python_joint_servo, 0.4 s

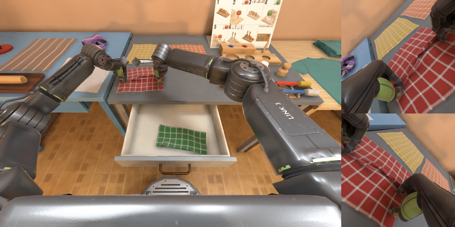R joints 86 0 -94 55 -119 60 -126, 638 65 855, -1 0 -100, 98 19 -1, 20, tips 15 22 124, 15 71 125, 6 43 74, -10 40 66, -21 39 60. L joints 66 40 -58 77 55 -66 24, 639 248 857, 0 -1 -100, -99 15 0, 0, tips 15 -37 124, 17 -50 124, 6 -45 63, -10 -43 56, -22 -42 51. Torso joints 346. Base. Head 0 54. Camera 96 2 1304, 58 0 -82, 0 -100 0
right.servo_j([1.508, -0.001, -1.649, 0.965, -2.084, 1.046, -2.196])
right.gripper.move(0.020)
right.move_thumb(0.015, 0.022, 0.124)
right.move_index(0.015, 0.071, 0.125)
right.move_middle(0.006, 0.043, 0.074)
right.move_ring(-0.010, 0.040, 0.066)
right.move_little(-0.021, 0.039, 0.060)
left.servo_j([1.147, 0.695, -1.017, 1.348, 0.954, -1.147, 0.411])
left.gripper.move(0.000)
left.move_thumb(0.015, -0.037, 0.124)
left.move_index(0.017, -0.050, 0.124)
left.move_middle(0.006, -0.045, 0.063)
left.move_ring(-0.010, -0.043, 0.056)
left.move_little(-0.022, -0.042, 0.051)
torso.move(0.346)
base.move(0.000, 0.000, 0.000)
head.move(-0.001, 0.951)

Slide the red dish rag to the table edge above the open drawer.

right.servo_j([1.512, 0.024, -1.658, 1.038, -2.102, 1.064, -2.146])
left.servo_j([1.129, 0.722, -1.013, 1.401, 0.947, -1.155, 0.437])
left.move_thumb(0.018, -0.067, 0.110)
left.move_index(0.022, -0.024, 0.109)
left.move_little(-0.021, -0.042, 0.052)
head.move(0.001, 0.950)
